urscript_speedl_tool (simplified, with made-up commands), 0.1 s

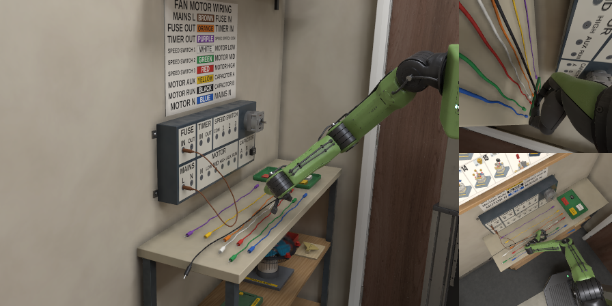R 213 587 1616, 62 53 58, -66 -5 75, 1, tips 17 34 106, 18 56 109, 7 45 64, -10 42 57. Base. Camera 647, 1 25 97, 100 -2 0

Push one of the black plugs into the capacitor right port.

speedl(in_tool([0.000, 0.000, 0.000, 0.00, 0.00, 0.00]), a=5)
rq_move(255)
set_thumb([0.000, 0.000, 0.000])
set_index([0.000, 0.000, 0.000])
set_middle([0.000, 0.000, 0.000])
set_ring([0.000, 0.000, 0.000])
set_base([0.000, 0.000, -0.22])
